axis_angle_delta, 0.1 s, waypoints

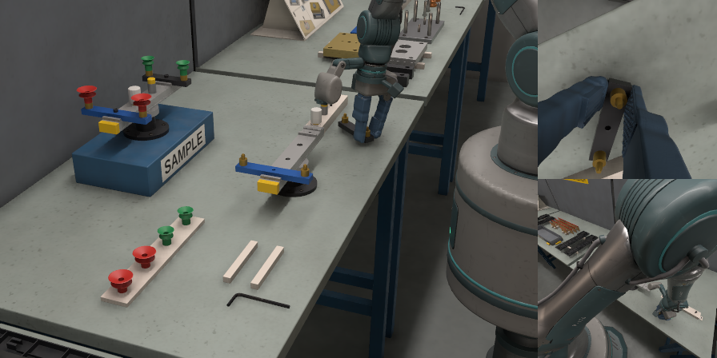R 419 -261 21, 8 9 -99, 64 76 12, 23. Base. Camera 52 1275 744, 32 -82 -47, -93 -35 -1

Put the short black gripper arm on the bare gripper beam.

position: 0.0 0.1 1.0; rotation: 0.42 -0.45 0.79 0.6; gripper: 0.0
base: 0.1 0.1 0.0
